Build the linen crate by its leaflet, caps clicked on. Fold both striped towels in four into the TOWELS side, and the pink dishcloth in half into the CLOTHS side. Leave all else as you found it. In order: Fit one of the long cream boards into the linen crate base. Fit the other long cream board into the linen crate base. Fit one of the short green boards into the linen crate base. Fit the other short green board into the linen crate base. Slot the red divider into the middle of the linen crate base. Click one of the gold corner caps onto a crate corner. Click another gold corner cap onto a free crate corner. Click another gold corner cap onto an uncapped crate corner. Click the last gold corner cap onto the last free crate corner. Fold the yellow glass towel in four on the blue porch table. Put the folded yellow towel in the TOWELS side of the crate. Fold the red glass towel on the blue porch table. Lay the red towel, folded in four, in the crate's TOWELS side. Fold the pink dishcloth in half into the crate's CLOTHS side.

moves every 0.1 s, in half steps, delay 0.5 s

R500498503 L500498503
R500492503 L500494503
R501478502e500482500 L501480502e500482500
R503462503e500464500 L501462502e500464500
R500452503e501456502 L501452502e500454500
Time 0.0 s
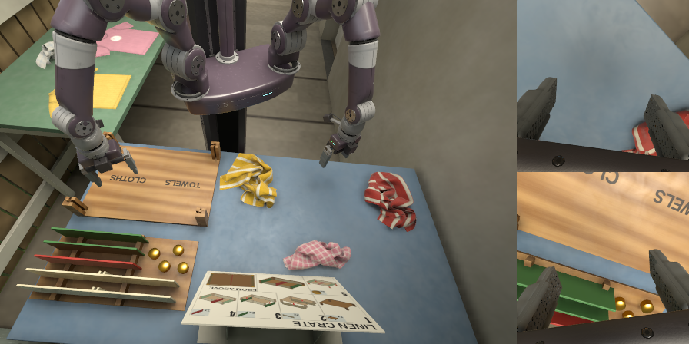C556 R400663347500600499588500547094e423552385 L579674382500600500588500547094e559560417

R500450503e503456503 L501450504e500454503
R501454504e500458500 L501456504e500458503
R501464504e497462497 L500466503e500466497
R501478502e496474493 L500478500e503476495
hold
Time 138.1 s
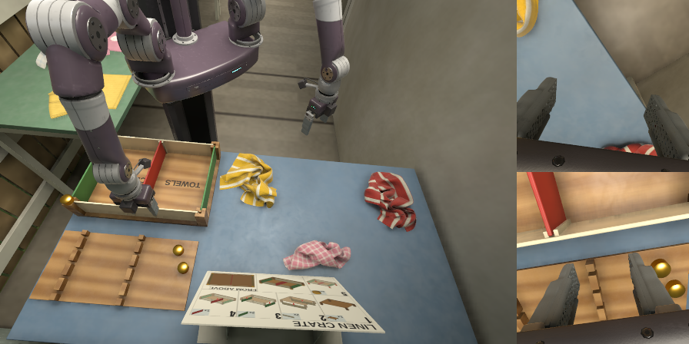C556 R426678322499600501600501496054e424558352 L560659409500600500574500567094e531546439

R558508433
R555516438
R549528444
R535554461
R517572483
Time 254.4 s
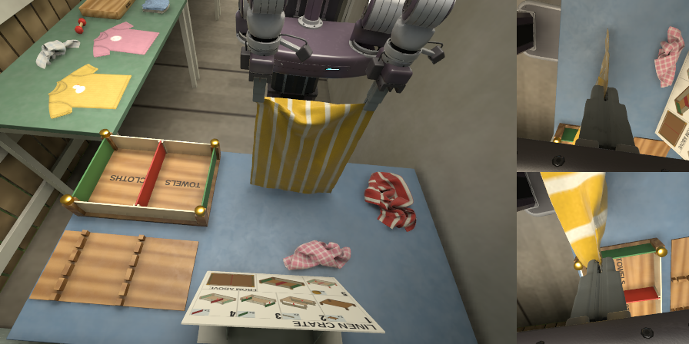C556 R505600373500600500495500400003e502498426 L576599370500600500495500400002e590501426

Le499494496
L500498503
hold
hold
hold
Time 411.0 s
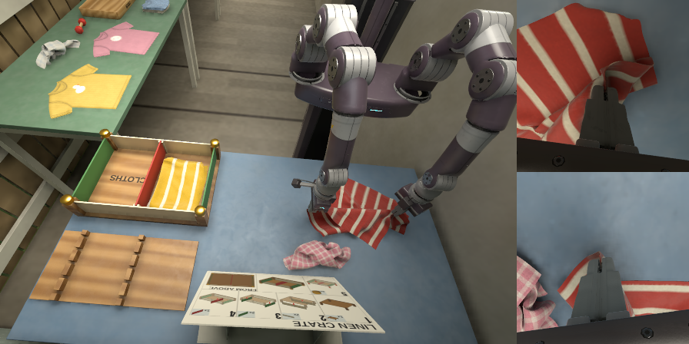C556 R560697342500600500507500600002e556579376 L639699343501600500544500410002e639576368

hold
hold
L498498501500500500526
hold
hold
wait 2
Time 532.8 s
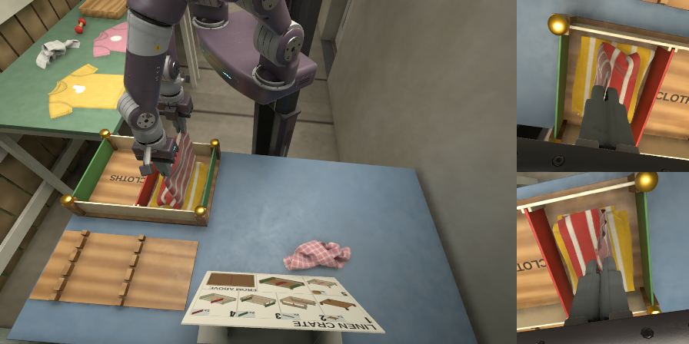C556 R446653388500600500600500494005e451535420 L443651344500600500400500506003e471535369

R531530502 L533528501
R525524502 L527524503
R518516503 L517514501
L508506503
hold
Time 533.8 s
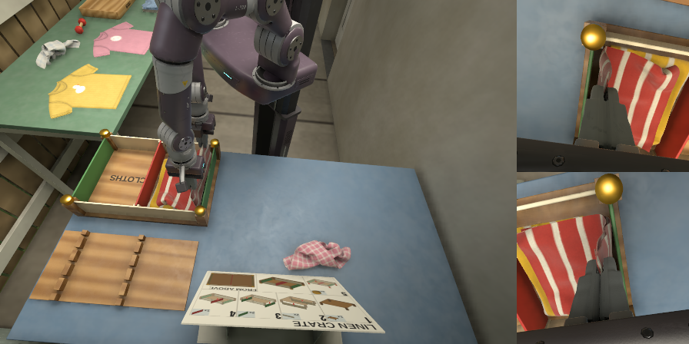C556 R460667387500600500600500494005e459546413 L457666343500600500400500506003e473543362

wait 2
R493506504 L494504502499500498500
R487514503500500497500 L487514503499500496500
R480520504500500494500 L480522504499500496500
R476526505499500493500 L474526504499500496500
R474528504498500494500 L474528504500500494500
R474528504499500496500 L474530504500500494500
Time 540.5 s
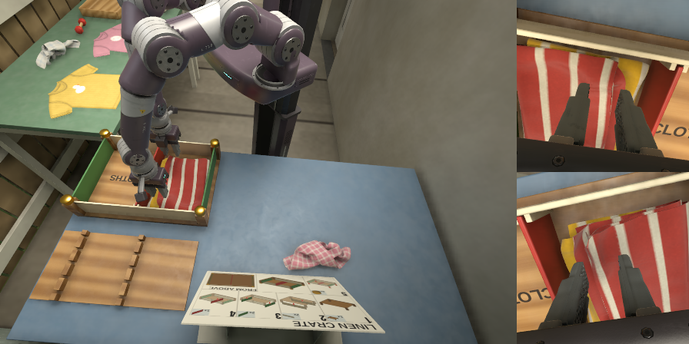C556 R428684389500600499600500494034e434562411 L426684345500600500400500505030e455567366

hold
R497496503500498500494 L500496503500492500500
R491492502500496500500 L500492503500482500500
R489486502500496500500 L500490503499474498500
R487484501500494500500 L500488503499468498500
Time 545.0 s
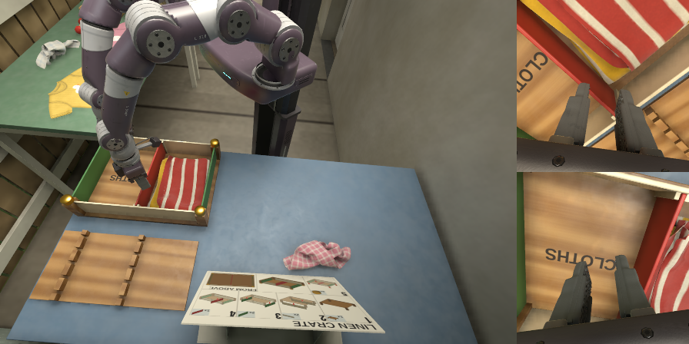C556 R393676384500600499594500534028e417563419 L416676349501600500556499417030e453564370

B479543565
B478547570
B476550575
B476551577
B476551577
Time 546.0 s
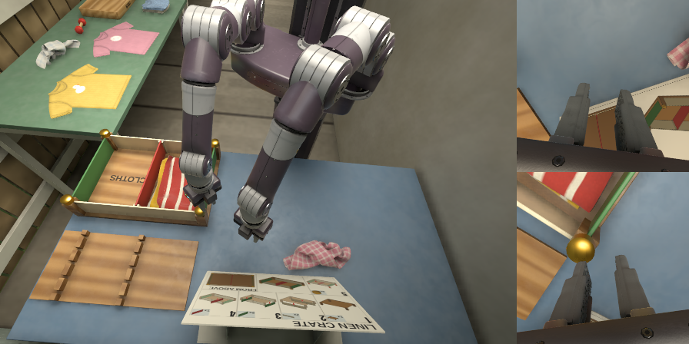C556 R483676327500600500569500572028e487563370 L519676306500600500587500450030e542563343

B486530546
B490524536
B493517525
B496510514
hold
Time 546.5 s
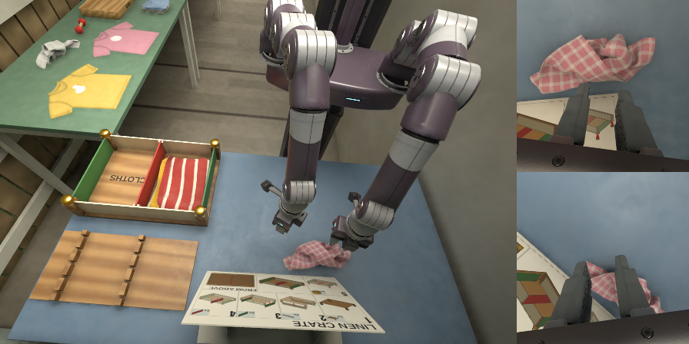C556 R539676316500600500549500587028e533563358 L580676305500600500596500474030e593564345

hold
B500500500
R500506503e502510499 L500506503e502510499
R504520505e502526499 L504520505e502526499
R503536503e500540500 L503536503e502540499
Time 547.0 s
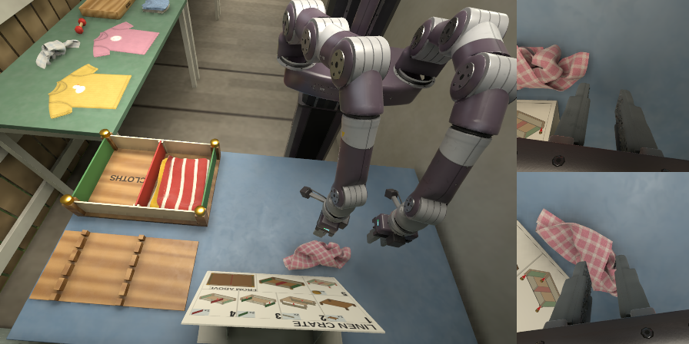C556 R558676316500600500541500591028e549564357 L600676308500600500598500482030e609564349

R500542500e500548500 L501544502e500548497
R497540500e500546500 L498540501e502544499
R497530503e500536500 L498530501e501536502
R500514503 L500514503
L500500503
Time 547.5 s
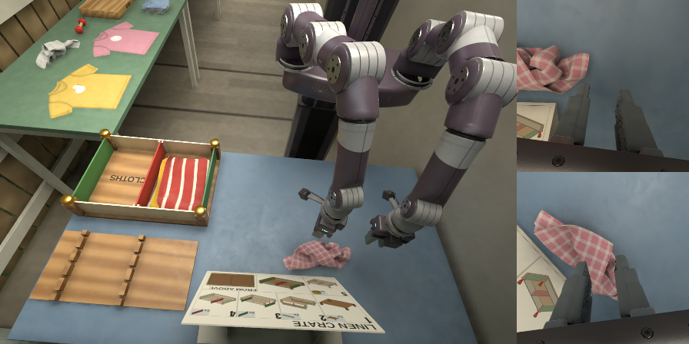C556 R558681316500600500541500591028e549569357 L600681308500600500598500482030e609569349

hold
hold
hold
R503514503500504500500
R507528505500510500500
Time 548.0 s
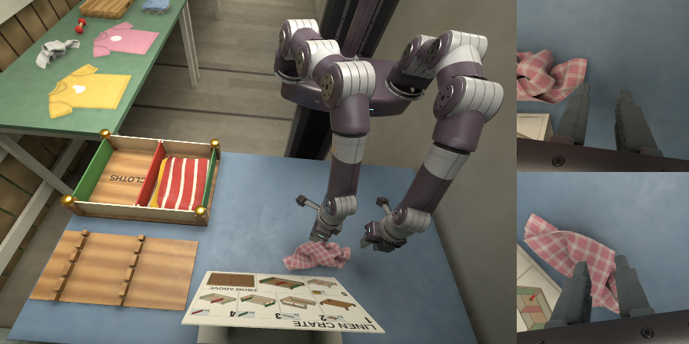C556 R558688315500600500541500591028e549575357 L600688307500600500598500482030e609576349

R511542506500514500500
R512548505500518500500
R510542505498516501500
R507528505498510501500
R504514505
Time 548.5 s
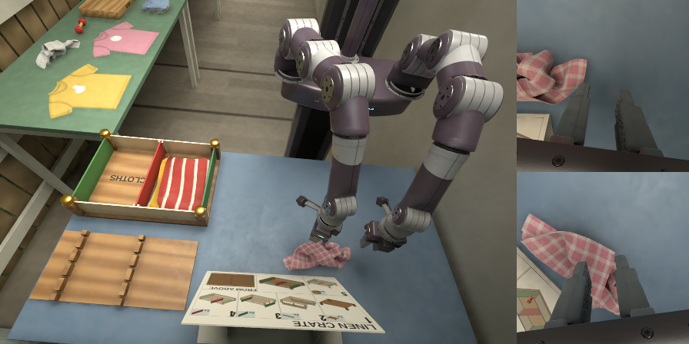C556 R559692316500600500545500589028e550578356 L600688307500600500598500482030e609576349

hold
R498500501499500498500
hold
hold
R500498503
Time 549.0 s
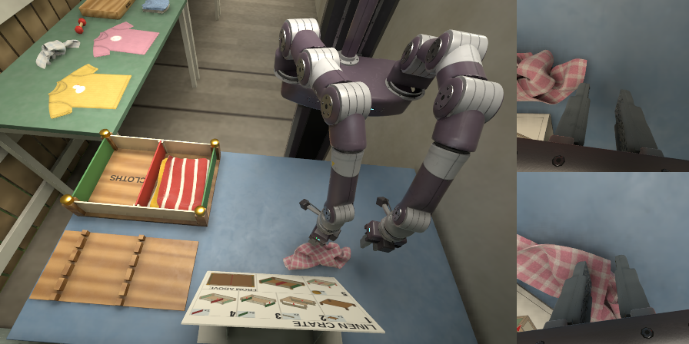C556 R561701316499600500555500584028e552587355 L600688307500600500598500482030e609576349

R501502502
R501506502
R503508500
R502508499
R502510499
R501510502
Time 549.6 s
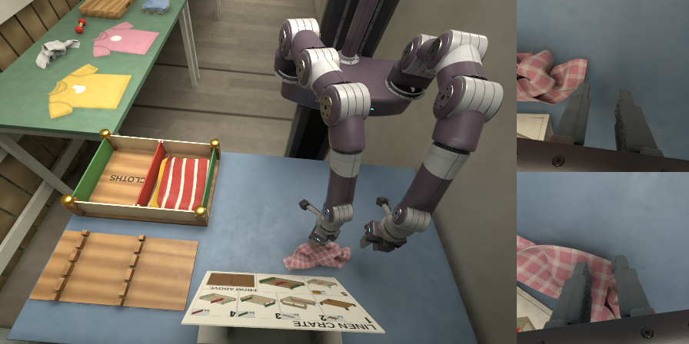C556 R561701316500600500555500584028e552588355 L600688307500600500598500482030e609576349

R501508502
R500508500
R500510500
R500510503
R500508503
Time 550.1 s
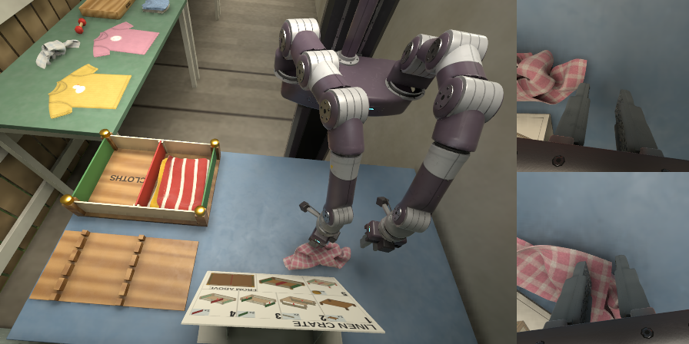C556 R562705316500600500555500584028e552591355 L600688307500600500598500482030e609576349

R500508503
R498510501
R498510501
R500506503
R500502503
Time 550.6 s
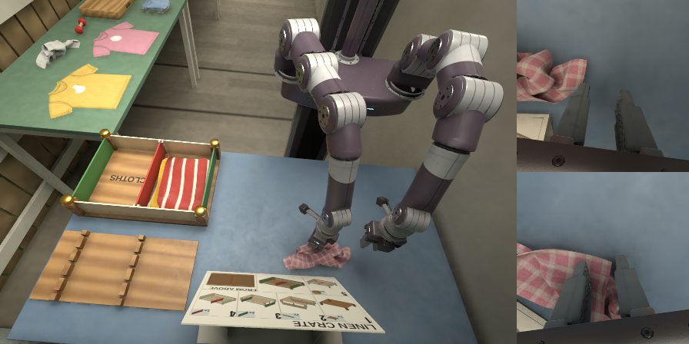C556 R562708316500600500555500584028e552594355 L600688307500600500598500482030e609576349

hold
hold
R500502503500500500472
hold
hold
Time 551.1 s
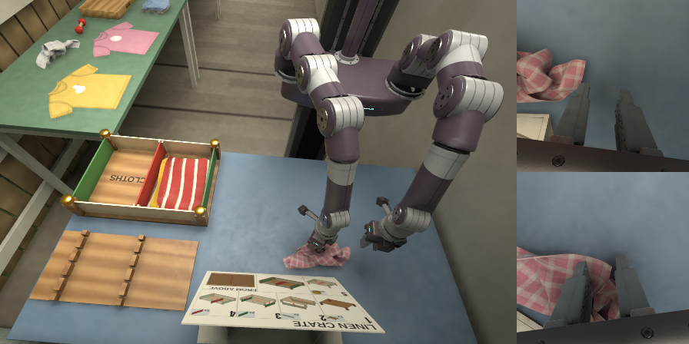C556 R562710315500600499555500584028e552596355 L600688308500600500598500482030e609576349

R498500504503500500500
hold
hold
hold
hold
R500492503
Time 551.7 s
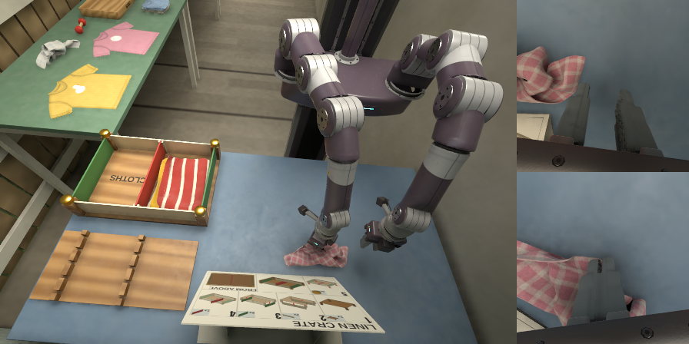C556 R562710315500600499555501584002e552597355 L600688308500600500598500482030e609576349

R497484503
R496474501
R492468499
R487468498
R483472499
R486478499
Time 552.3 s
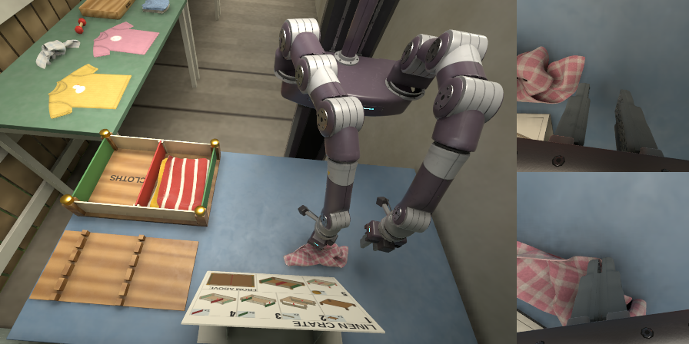C556 R562709315500600500555500584002e552595355 L600688307500600500598500482030e609576349

R490484498
R494490500
hold
hold
hold
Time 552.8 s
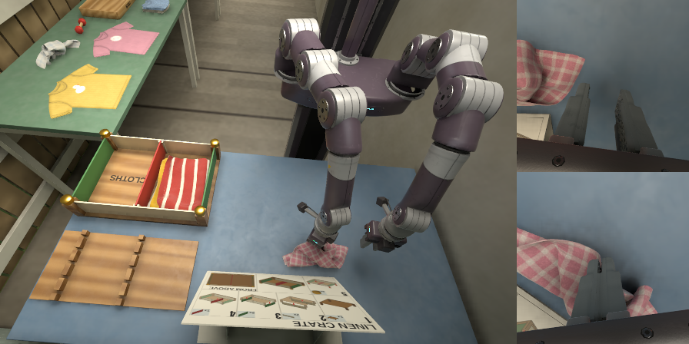C556 R559702315500600500555500584002e550588355 L600688308500600500598500482030e609576349

R497498500500498500500 L493508504501506502500
R492496497500496500500 L483518505500514503500
R488494492500496500500 L474528507500522503500
R488494489499494498500 L470534508501526504500
R488494489499494498500 L467538508501526504500
R486494491498494501500 L467536508500526506500
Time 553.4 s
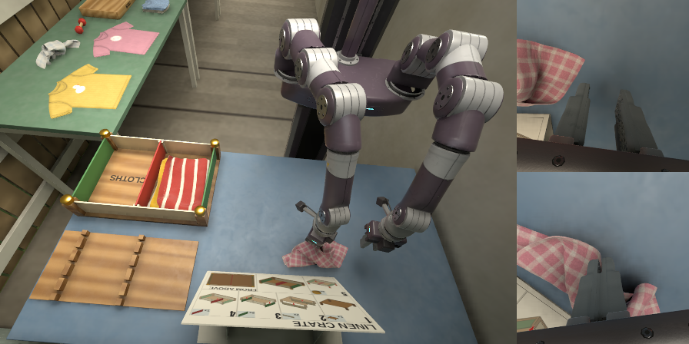C556 R558700314500600500554500584002e549587355 L600689308500600500598500481030e609577349

R489494494 L474528507500522506500
R493494495500498500500 L483518505500514503500
R496496498500498500500 L491508502500508500500
hold
hold
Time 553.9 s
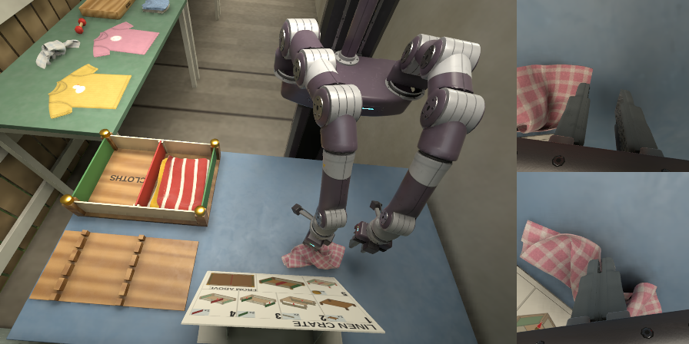C556 R555699311500600500550500586002e547588354 L592698309497600502592503460030e605586348

hold
hold
hold
hold
L503498503
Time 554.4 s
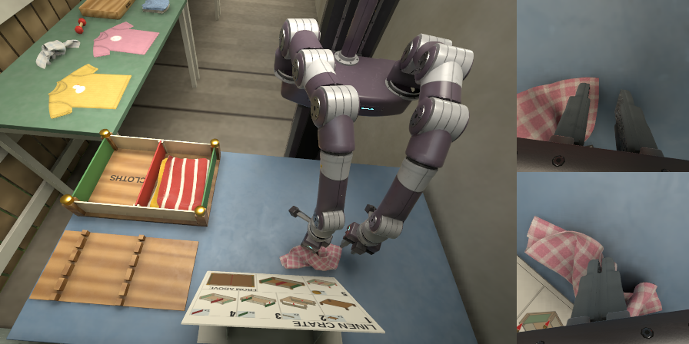C556 R553699310500600500549500587002e546588354 L589702309496600503587505451030e604589348

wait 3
R501498502499500493500 L494502502500494500500
R501498502501500486500 L489506502500490500500
R500498503500500479500 L482510500498486501500
R500498503497500476500 L480514502498484501500
R500498503497500479500 L483512502500486500500
R500498503500500484500 L489506502500490500500
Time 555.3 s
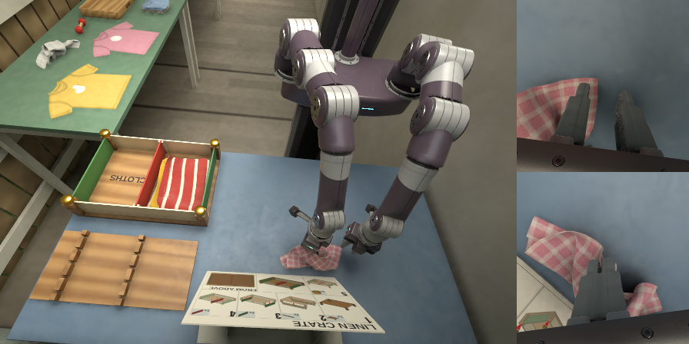C556 R553699310500600500549500587002e545588354 L589702309496600503588505452030e604589349

L494502502
hold
hold
hold
hold
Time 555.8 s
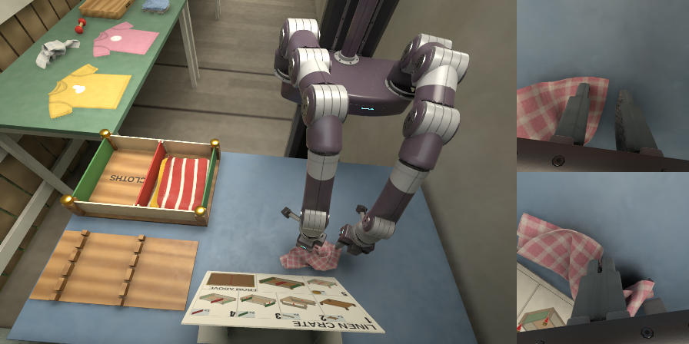C556 R553699310519598499548492587002e538588353 L584705309495600502593505464030e601593349

R501498502 L501500502
L501504502
L500508503
L500510503
L500508503
L501508502
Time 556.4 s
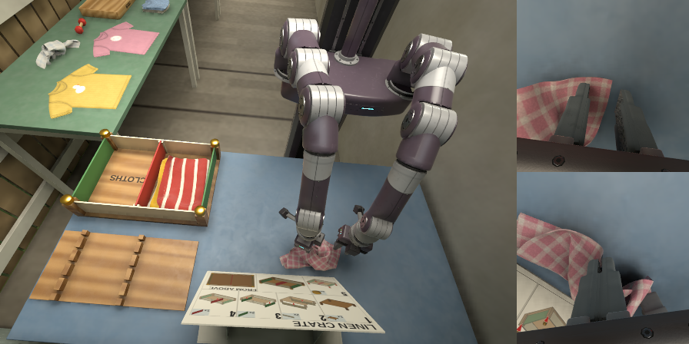C556 R553699310520598499548491587002e538588353 L584706309495600502593505465030e601594349

L501508502
L500508503
L500508503
L501508502
L501508502
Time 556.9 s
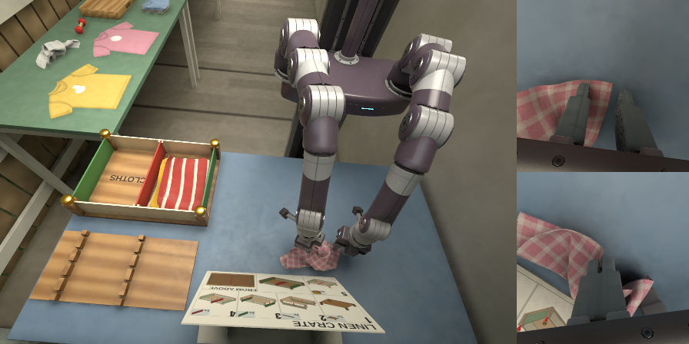C556 R554699310520598499548491587002e538588353 L584708309495600502593505464030e601596349

L500508503
L500498503
hold
L500498500
hold
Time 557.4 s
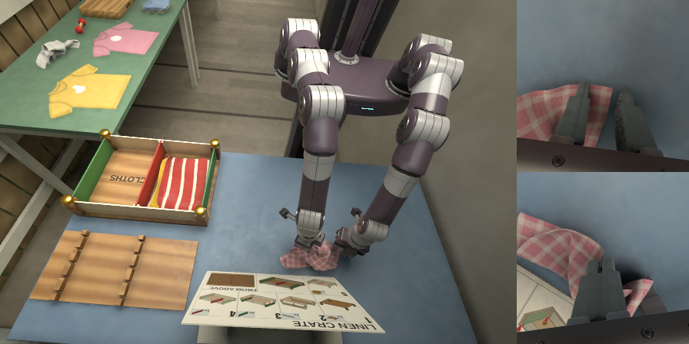C556 R554699310520598499548491587002e538588353 L584711309495600502593505464029e601599349

hold
hold
hold
L501502502
L500504503
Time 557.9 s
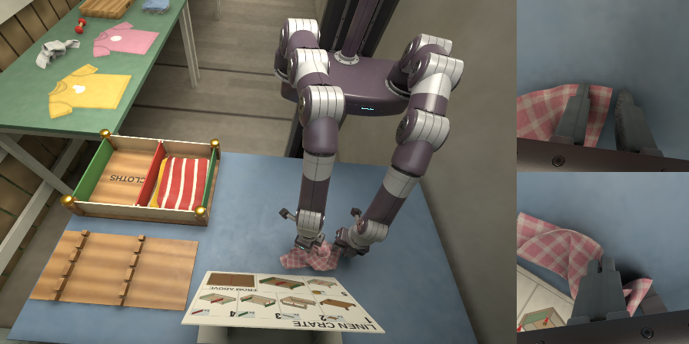C556 R553699310520598499548491587002e538588353 L584711309495600502593505464030e601599349

hold
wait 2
L501504502500498500470
hold
L500502503
hold
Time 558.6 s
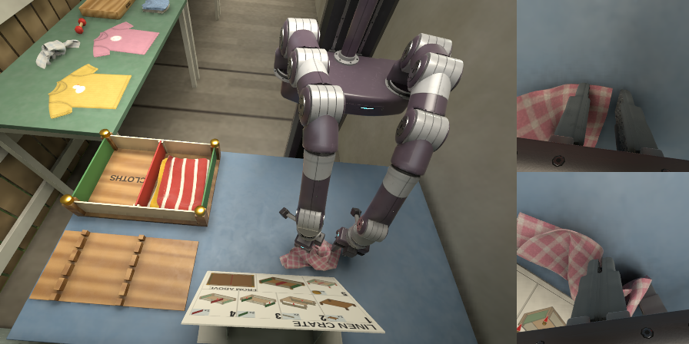C556 R554699310520598499548491587002e538588353 L584711309495600502593505465030e601599349

L501506507
L501504507
hold
L501502504
hold
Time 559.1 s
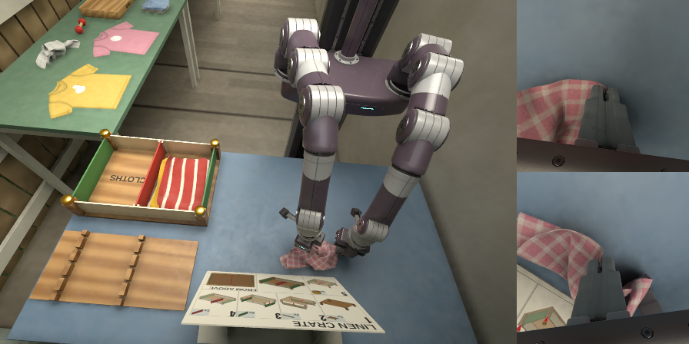C556 R554699310520598499548491587002e538588353 L584710309495600501594505465003e601598349

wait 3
L500490503
L498482504
L498486504
L500492503
hold
L501498502
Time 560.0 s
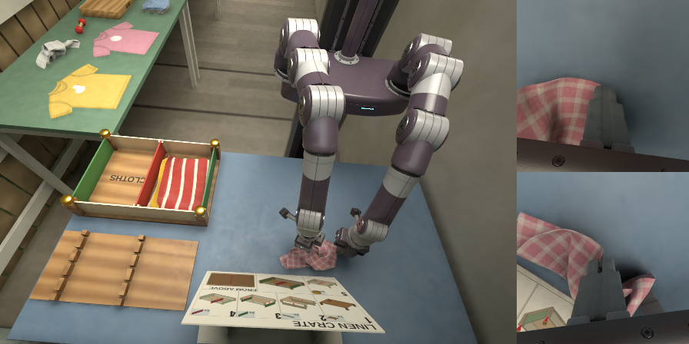C556 R554699310520598499548491587002e538588353 L584711309495600502594505465000e601598349

hold
L497496503499500498532
L488492505499504496500
L484492506498506494500
L488494505
